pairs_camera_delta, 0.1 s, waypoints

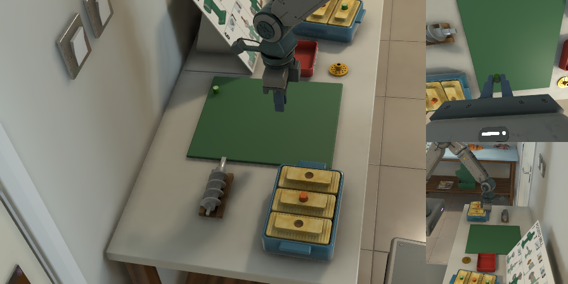R 151 -88 1348, 13 68 72, 26 -72 64, 15. Base. Camera 1047, -13 -68 -72

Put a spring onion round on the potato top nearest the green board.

position x=+25 y=+70 z=-70 rotation rx=-0.2 ry=+0.1 rz=-0.1 grip=-1 | base forward=+0 left=+0 turn_left=+0.0
